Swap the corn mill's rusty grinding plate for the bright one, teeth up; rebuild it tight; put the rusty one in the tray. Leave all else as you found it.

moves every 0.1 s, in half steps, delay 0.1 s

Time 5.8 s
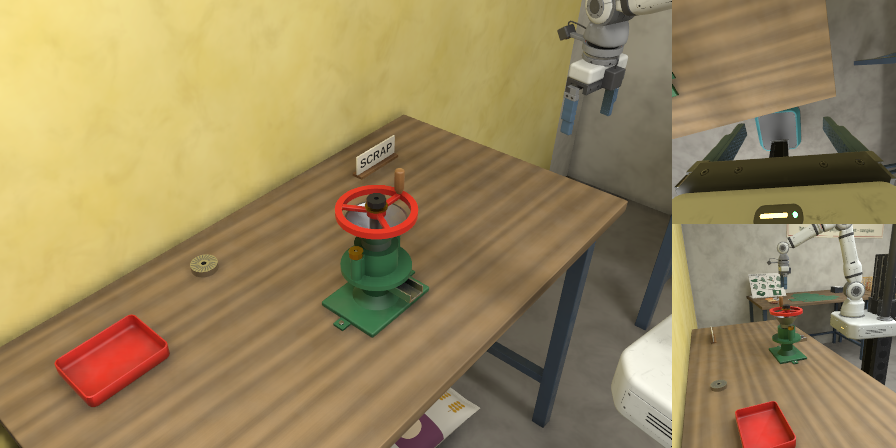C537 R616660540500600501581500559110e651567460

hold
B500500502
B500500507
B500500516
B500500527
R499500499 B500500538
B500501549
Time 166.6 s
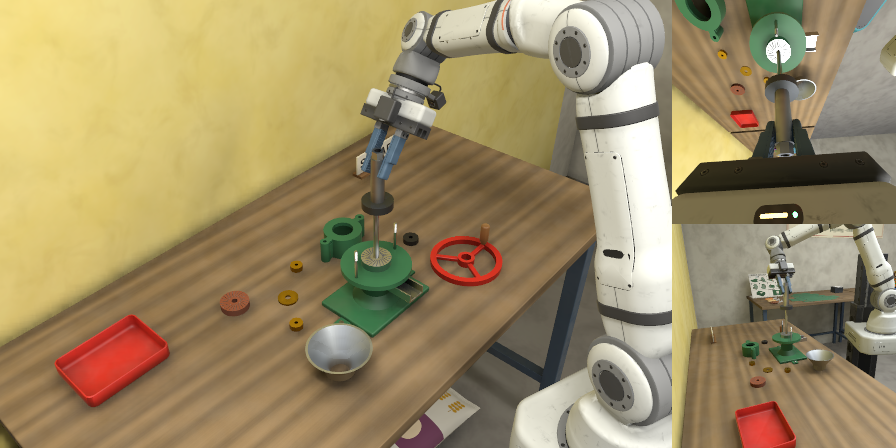C537 R511650484461582457574500433024e573575430

R496500496
R499502496
R503504497
R504502501
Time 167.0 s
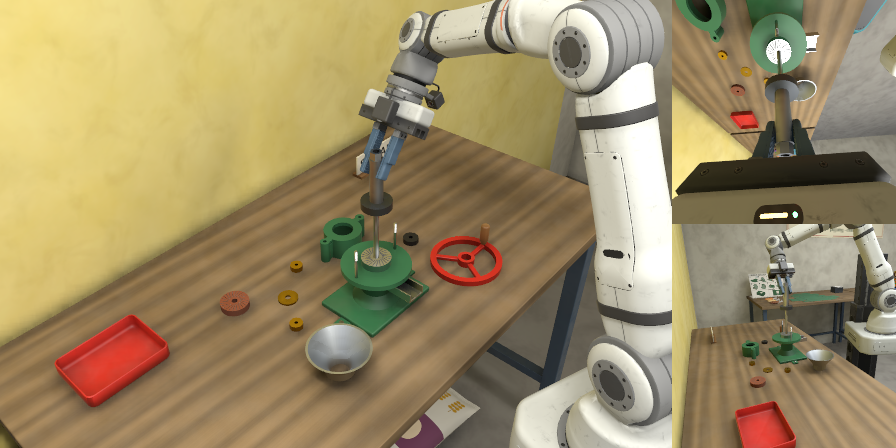C537 R511651484462582458574500433024e573574430

hold
hold
hold
R503510500
R503526500
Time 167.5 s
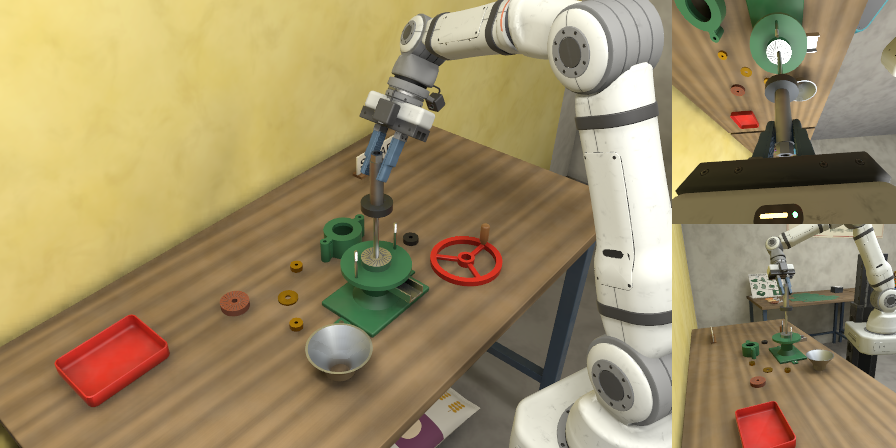C537 R511652484461582458574500433024e573574430

R501544501
R500556500
R500562500
R501562499
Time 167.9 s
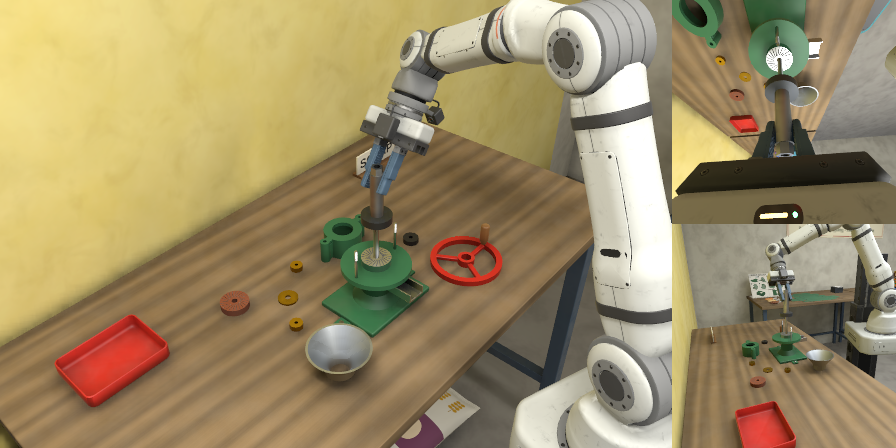C537 R511662484461582458574500433024e571576434

R503562500
R501560501
R500550500
R501536501
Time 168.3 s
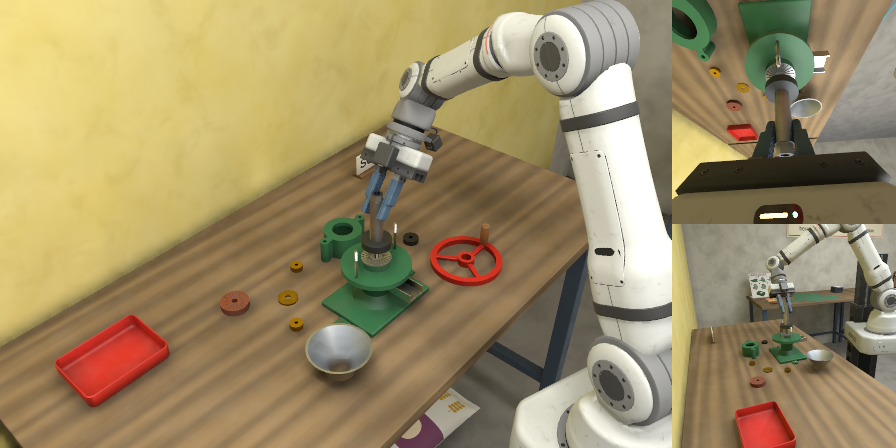C537 R511674484462582458574500433024e569579438

R503522500
R503514500
hold
hold
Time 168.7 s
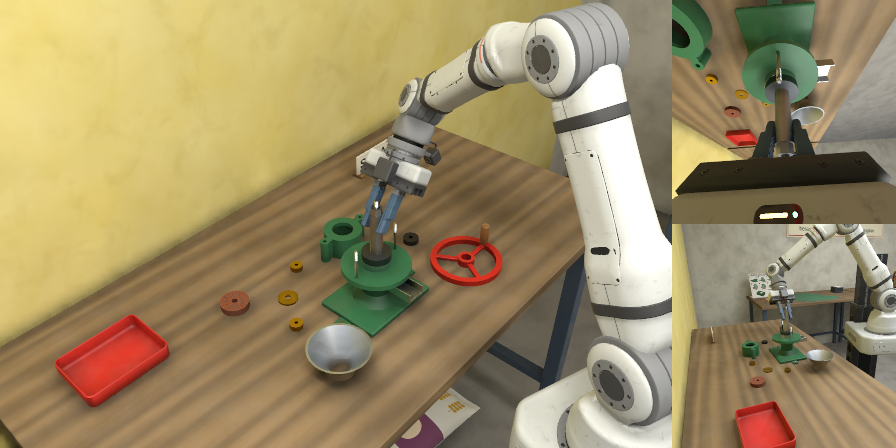C537 R511679484461582458574501433024e568580439

R501500501
R500500500499500499518
hold
hold
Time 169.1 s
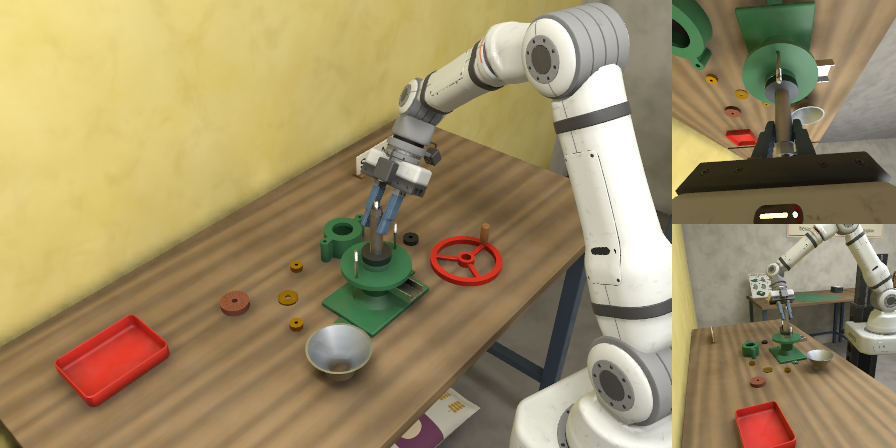C537 R511679484461582458574500433034e568580440

hold
R501496501
R507484507
R514470514
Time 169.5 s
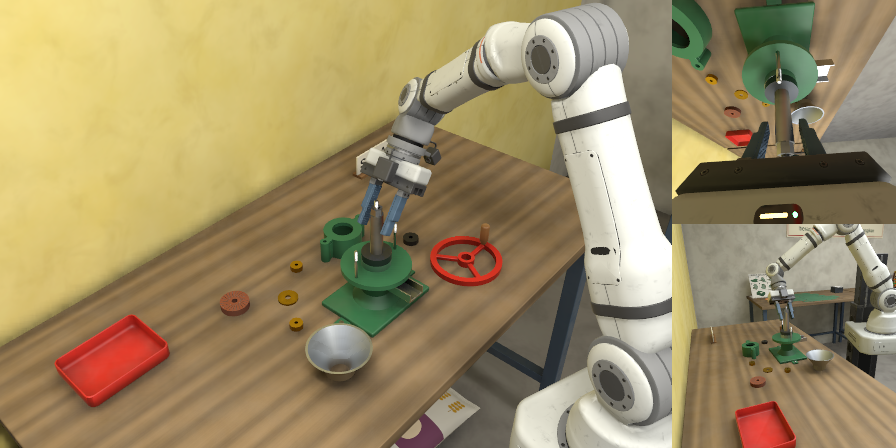C537 R511678485462582457574500433042e569580439

R522454523
R525446532500500500503
R516456540
R503480547500500500523
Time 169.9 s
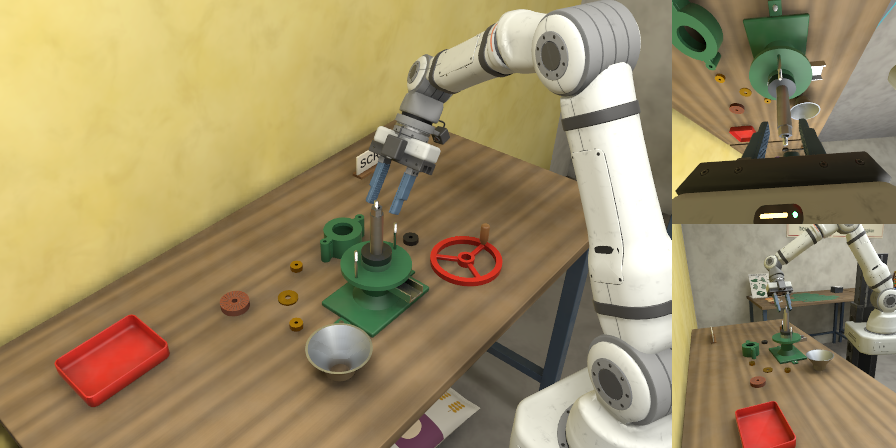C537 R516668491462582458574500433045e571580439

R480514560
R463540574500500500539
R449564585
R440580588500500500528
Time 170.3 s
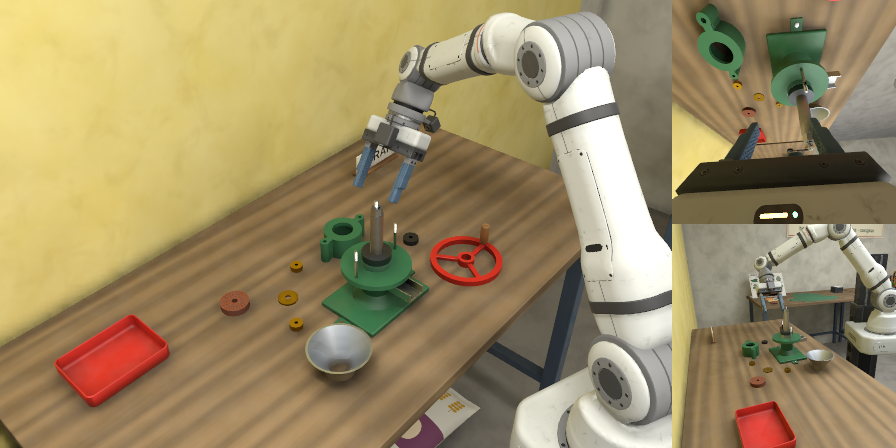C537 R509675505462582457574500433081e566590452

R439592584
R442596575
R452590560
R464578543
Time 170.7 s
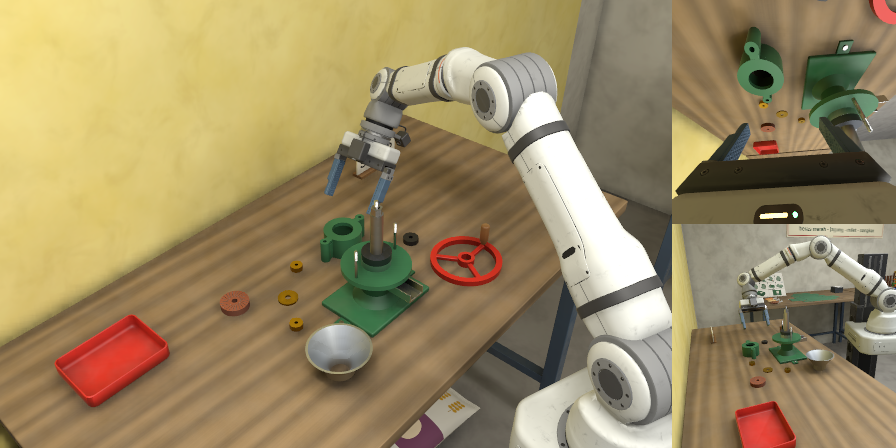C537 R498693520462582457574499433100e557611467

R477560525
R487540512
R496520504
hold
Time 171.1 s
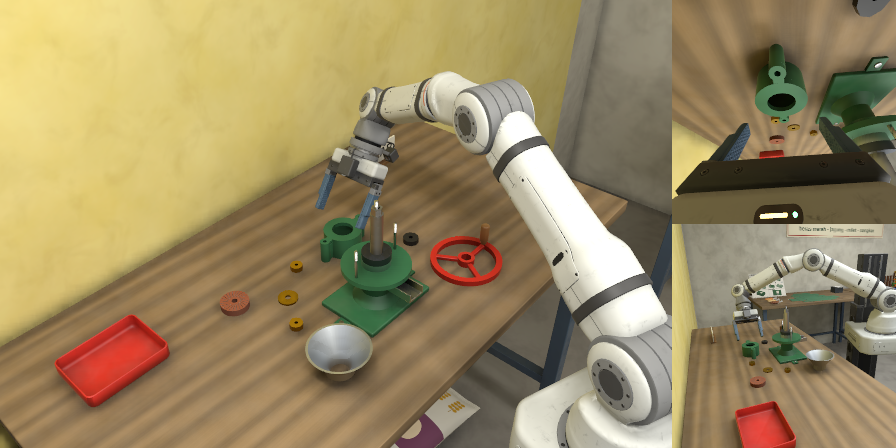C537 R495702524462582457574499433100e554619471

hold
hold
hold
R500516500
R500534500
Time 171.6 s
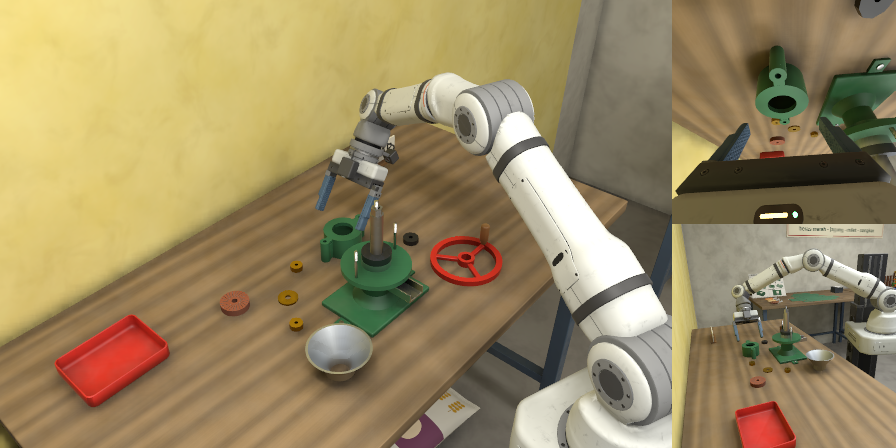C537 R495703524462582458574500433100e554619472

R500552500
R500556500
R500550500
R500536500
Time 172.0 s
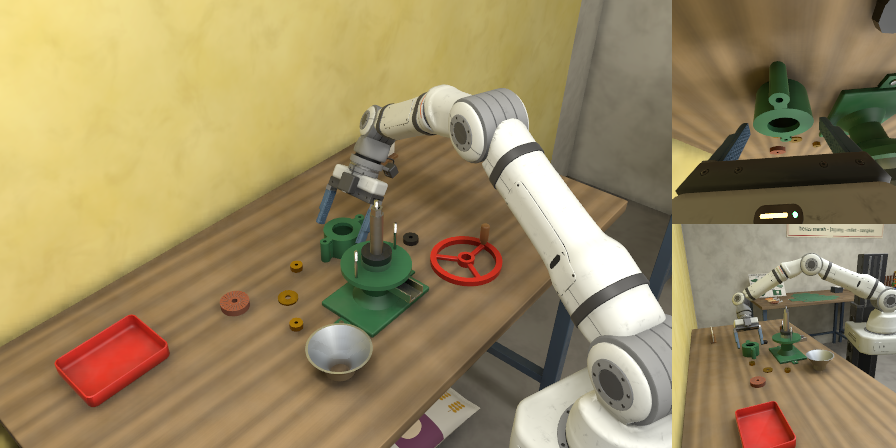C537 R495713524462582457574500433100e553625474

R500518500
R501506499
hold
R500500500500500500460
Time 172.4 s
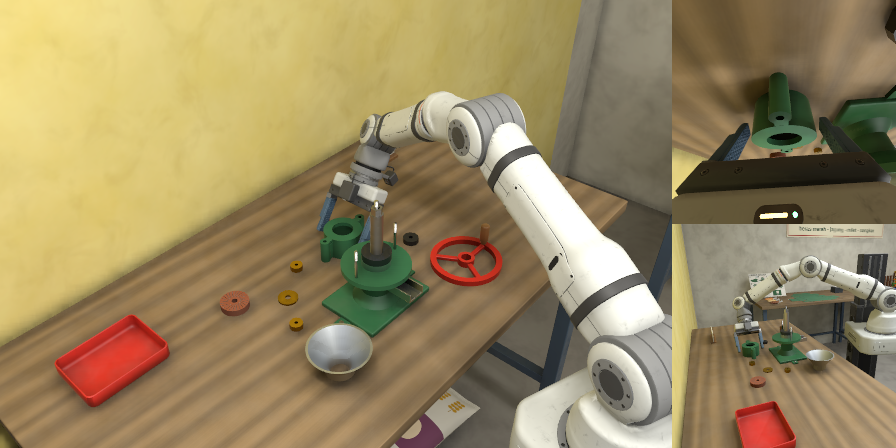C537 R495716524462582457574500433100e553626474

R500500500500500500460
R500500500500500500460
R500500500500500500460
R500498500500500500460
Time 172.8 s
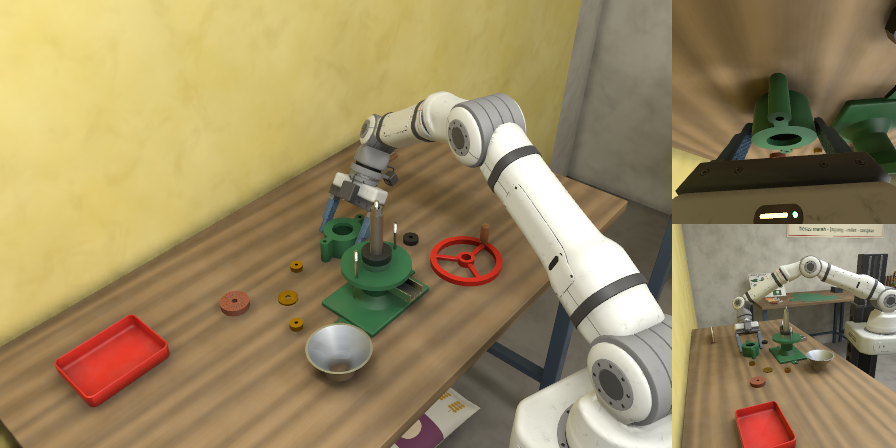C537 R495716524462582457574500433080e553626474

R500500500500500500490
R500500500500500500490
R500500500500500500490
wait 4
R500484500
R500464500
R500428497
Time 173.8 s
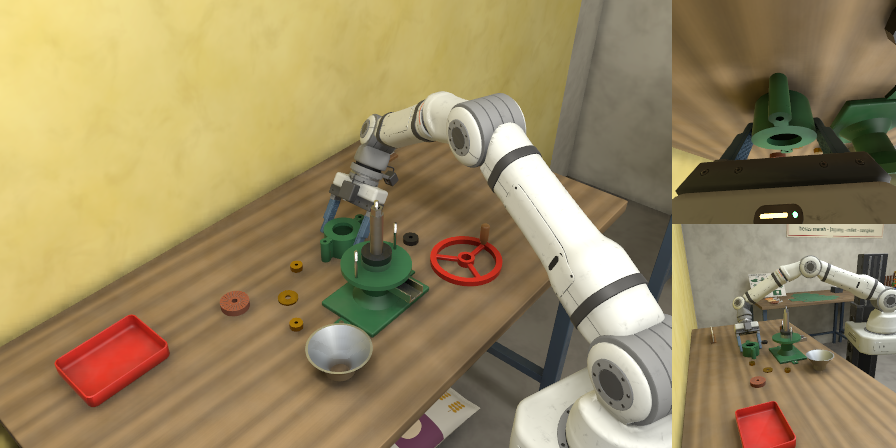C537 R495715524462582457574499433080e553624474

R503398494
R506376489
R510368479500502500500
R513366465
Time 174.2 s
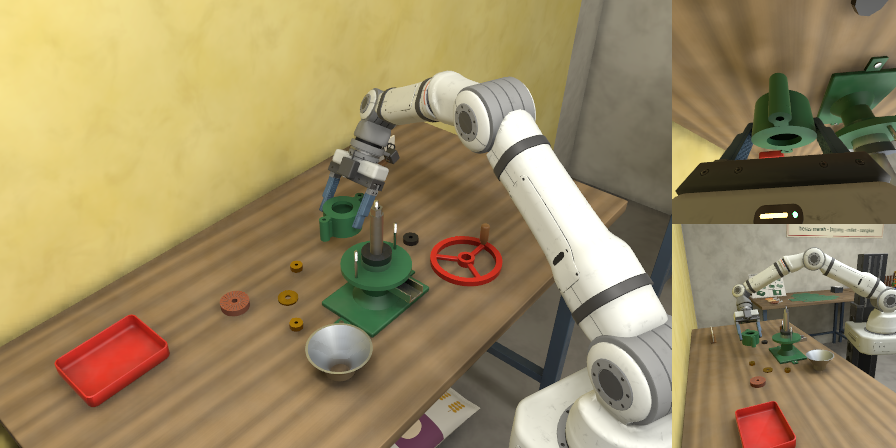C537 R496695522462582458574500433080e556611467

R519370454
R522376442499502501500
R528382431
R533392419
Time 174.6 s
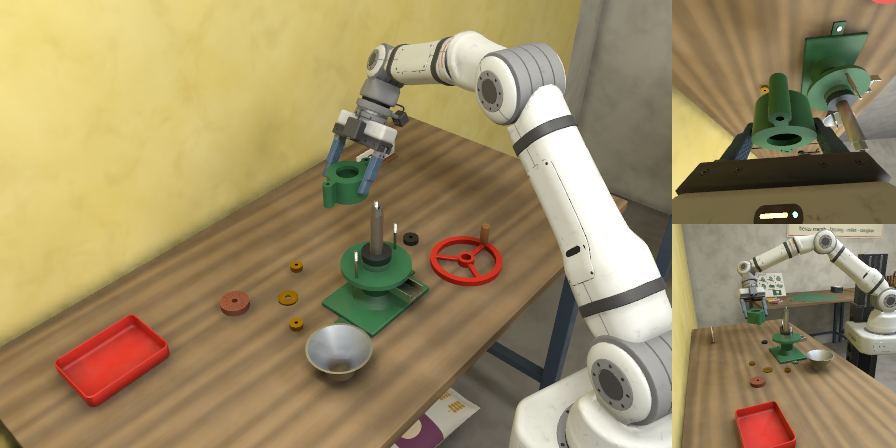C537 R500670512461582458573500431080e562593454

R534404412500500500500
R536426410
R536448413500500500500
R531480426
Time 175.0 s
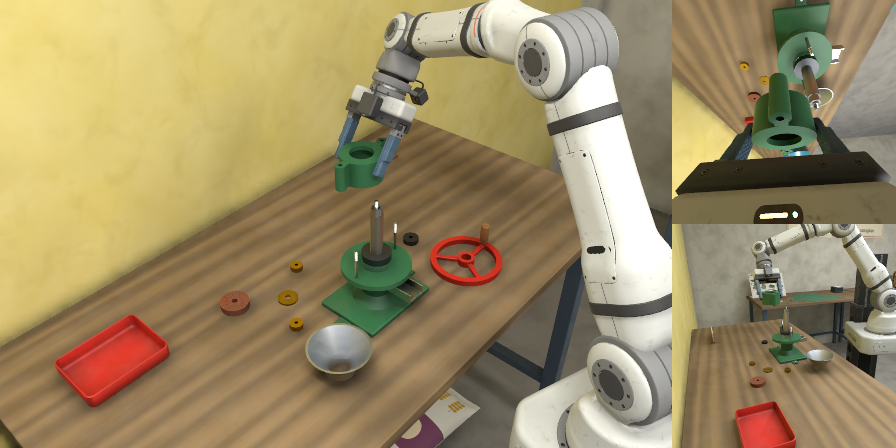C537 R507653495461582459572500431080e570578437

R522508442
R515540466
R507562485
R504576496
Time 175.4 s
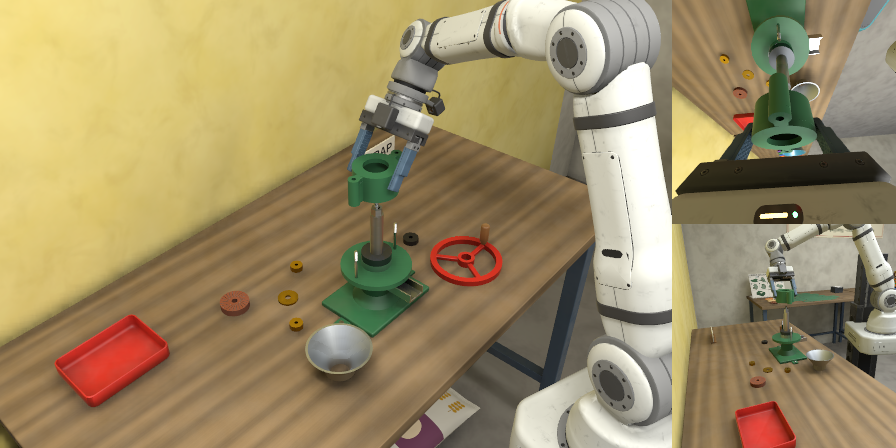C537 R511657484461582459572500431080e572575432

R501578501
R501570501
R501554501
R501534499
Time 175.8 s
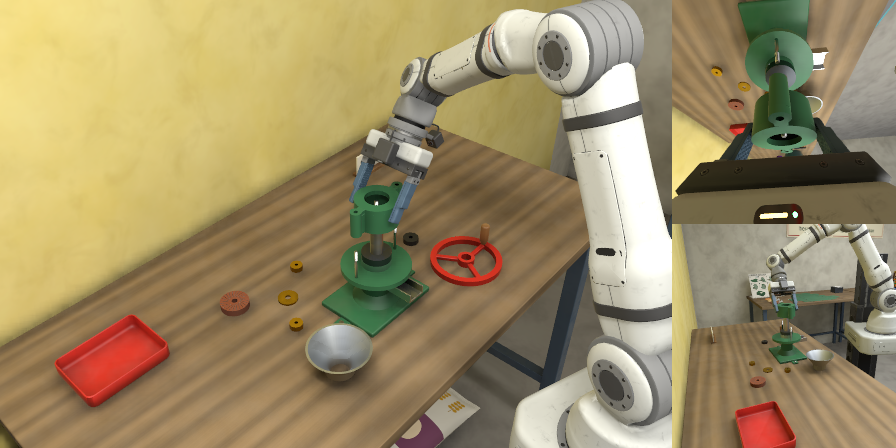C537 R511673484461582458573500431080e570579437

R501518499
R500508500
R501500501
hold
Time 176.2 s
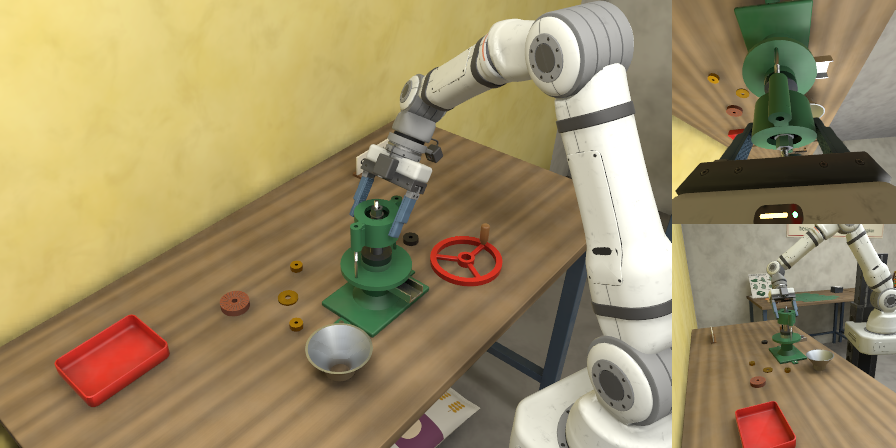C537 R511677484461582458573500431080e569580438

hold
hold
R501498499500504500500
R501502499
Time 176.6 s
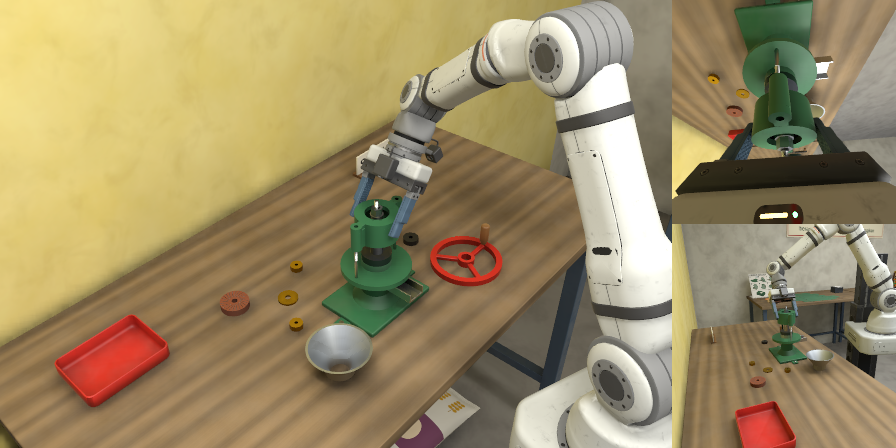C537 R511677484461582459572500431080e569579438

R501506499
R500510500
R500506500
hold
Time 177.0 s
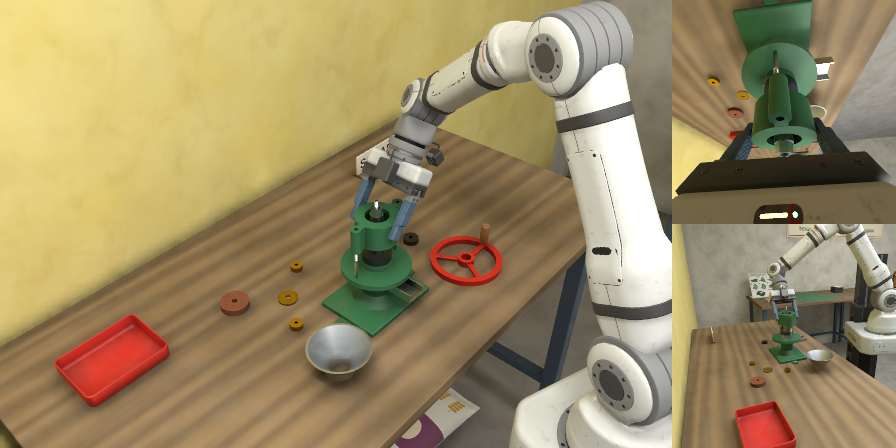C537 R511679484460582459571500430080e569580439

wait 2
R500498500
R501498499
R503498497499498501500
R504498499
R506498500
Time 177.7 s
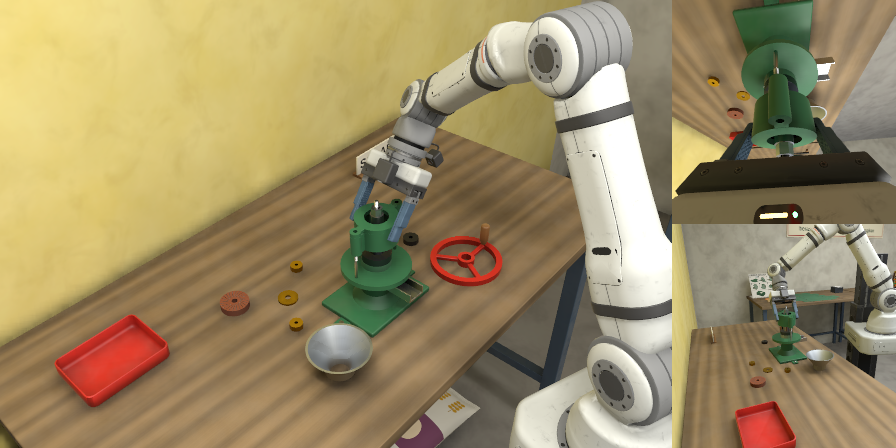C537 R511679484460582459572501430080e569580439

R506498503
R504498504
R503498506499502499500
R501498504
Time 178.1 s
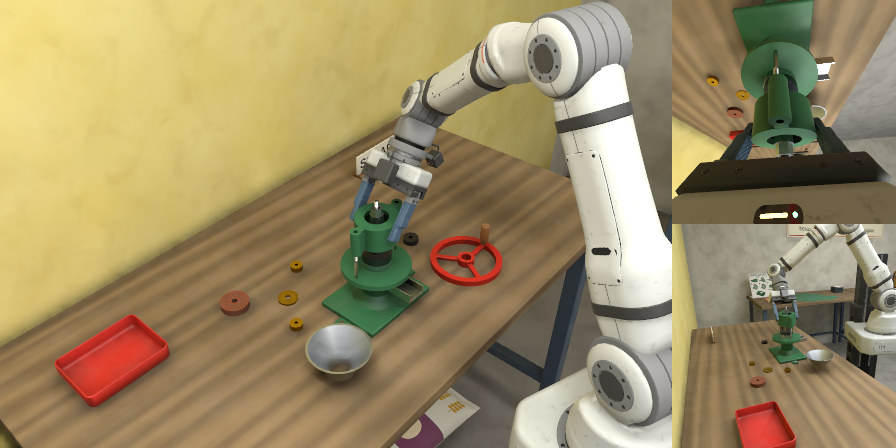C537 R511679484460582459571500430080e569580439

R500498503500504500500
R500498500
R501496499
R504496499
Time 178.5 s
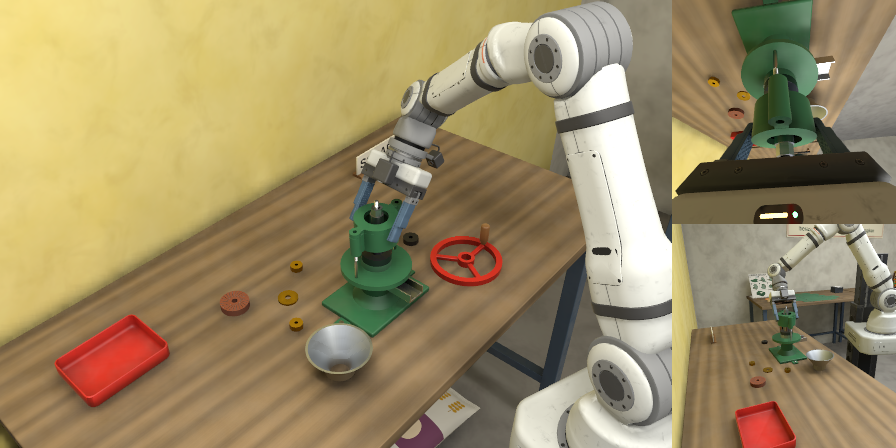C537 R511679484459582460570500429080e569580438

R506496500
R507496502500498500500
R507496504500496500500
R506496506500494500500
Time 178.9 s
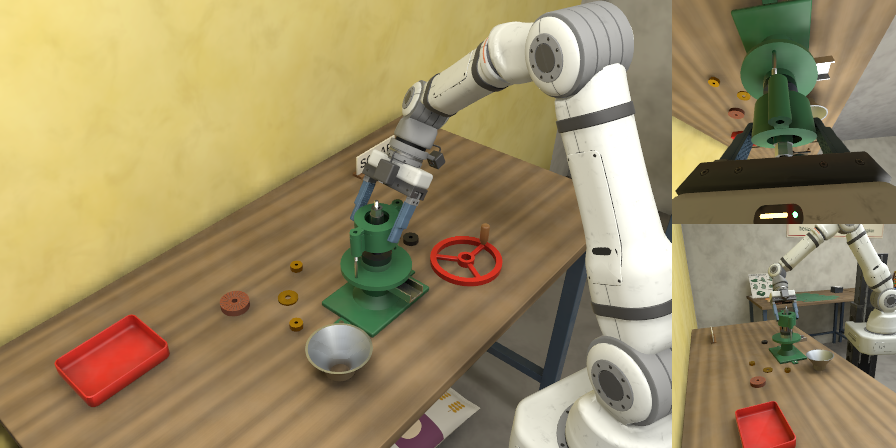C537 R511679484459582460570501429080e569579438

R503496506
R500496506
R500496503
R500496500
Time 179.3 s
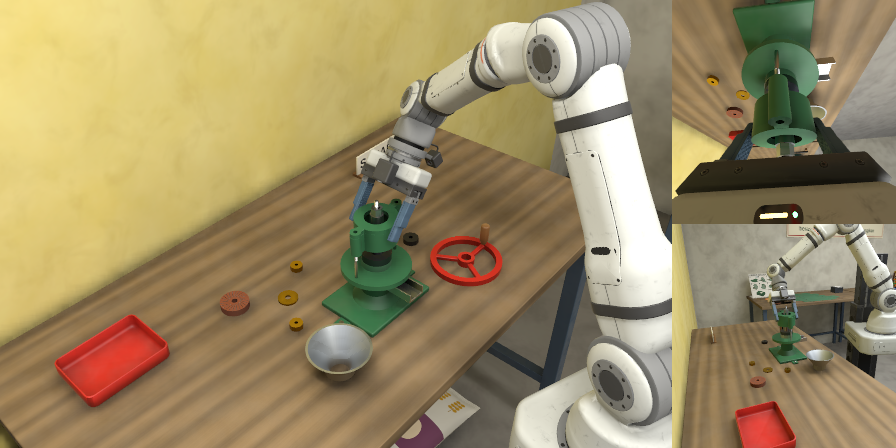C537 R511679484460582459572500431080e569580439

R503496500500502500500
R506496500
R504496501500502500500
hold
